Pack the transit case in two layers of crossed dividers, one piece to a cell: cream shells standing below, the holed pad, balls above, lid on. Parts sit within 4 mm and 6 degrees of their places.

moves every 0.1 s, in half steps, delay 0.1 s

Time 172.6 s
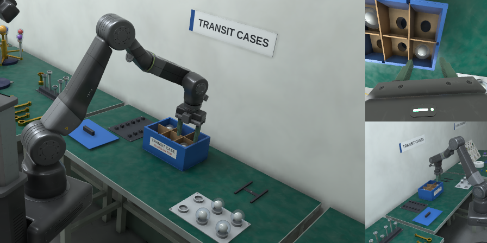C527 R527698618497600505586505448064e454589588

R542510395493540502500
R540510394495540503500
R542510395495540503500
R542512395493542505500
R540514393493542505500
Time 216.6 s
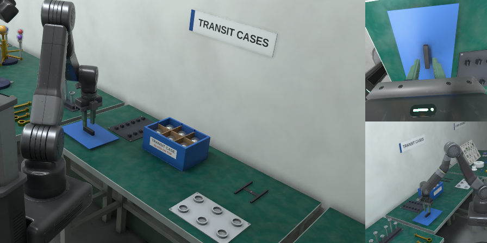C527 R419719667500600499568500573030e403587611

R501538498
R500530497503500500500
R500518497
R500506497
hold
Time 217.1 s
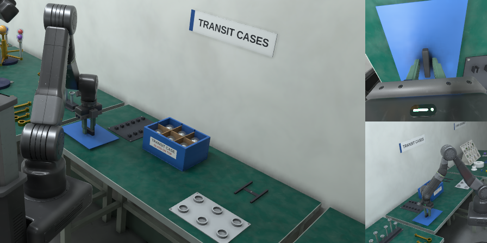C527 R419727667500600500568500573030e403592618

R501498498500500500478
hold
hold
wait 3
R498494499
R501470498
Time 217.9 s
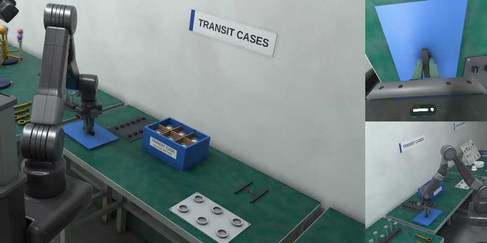C527 R419727667500600500568500573014e403592618

R505442497
R516418493
R530404488
R551408482
R569420476
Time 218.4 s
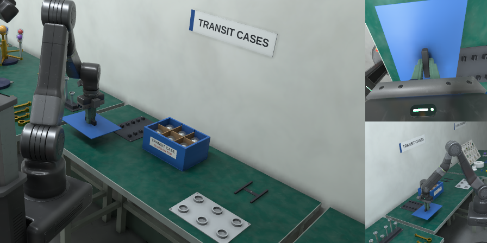C527 R422712666500600500568499573014e405584606

R582436472500498500500
R591448468
R596460467
R599470467
R602478467
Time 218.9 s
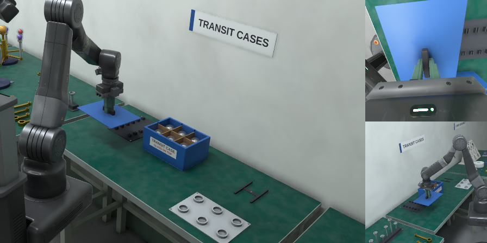C527 R444696659500600501567500574014e413578594

R603484465498498499500
R604490464
R603496465
R603498465
R603502465
